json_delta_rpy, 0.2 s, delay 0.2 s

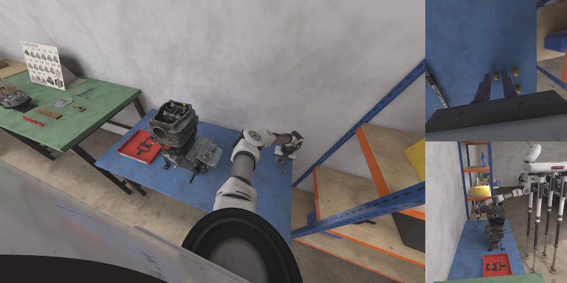R 840 -189 21, 0 0 -100, 0 -100 0, 24. Base. Head 21 50. Camera 242 28 792, 60 23 -77, 36 -93 0

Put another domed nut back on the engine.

{"arm": {"grip": 0.00}}
